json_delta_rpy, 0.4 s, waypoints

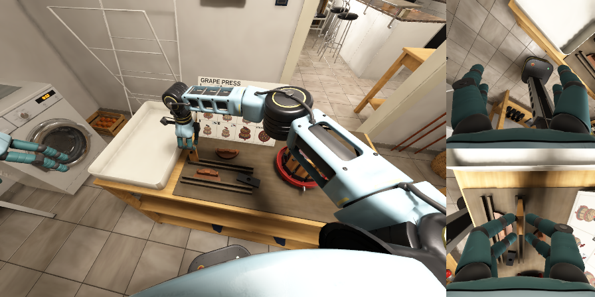R 541 16 987, 0 0 -100, 91 -42 0, 14, tips 19 -16 130, 19 15 129, -19 15 129, -19 -14 129. L 401 381 1151, 1 0 -100, 27 -96 0, 112, tips 19 66 131, 19 -66 131, -19 -66 131, -19 66 131. Base. Camera 127 -16 1461, 60 -15 -79, -25 -97 0

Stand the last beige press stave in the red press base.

{"right": {"position": {"x": -1.0, "y": -0.2, "z": -14.7}, "rotation": {"roll": 0.3, "pitch": 0.1, "yaw": -0.3}, "thumb": {"thumb_x": 0.0, "thumb_y": -1.0, "thumb_z": 1.6}, "index": {"index_x": 0.0, "index_y": 1.9, "index_z": 1.6}, "middle": {"middle_x": 0.0, "middle_y": 2.3, "middle_z": 1.7}, "ring": {"ring_x": 0.0, "ring_y": -1.4, "ring_z": 1.8}}, "left": {"position": {"x": 0.2, "y": 0.3, "z": -0.2}, "rotation": {"roll": 0.2, "pitch": 0.0, "yaw": -0.3}}, "base": {"forward": 0.1, "left": 0.1, "turn_left": 0.0}}
